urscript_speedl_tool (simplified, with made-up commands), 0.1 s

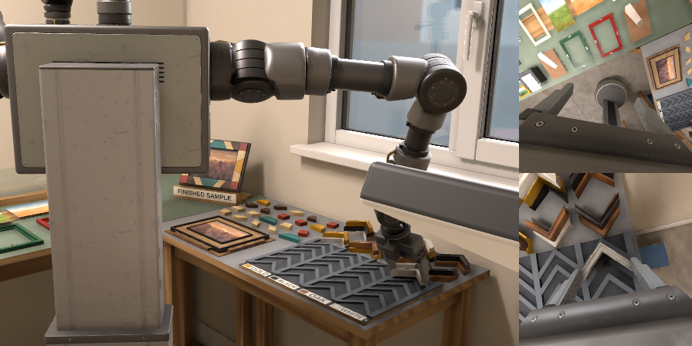R 377 582 1400, 35 89 31, 66 0 -75, 87. L -549 121 1697, 0 100 0, 100 0 8, 110. Base. Camera 619, 0 23 97, 100 -2 0

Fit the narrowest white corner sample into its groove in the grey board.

right: speedl(in_tool([-0.007, -0.001, 0.011, 0.00, 0.00, 0.00]), a=5)
right: rq_move(76)
left: speedl(in_tool([0.000, 0.000, 0.000, 0.00, 0.00, 0.00]), a=5)
left: rq_move(0)
set_base([0.000, 0.000, 0.00])
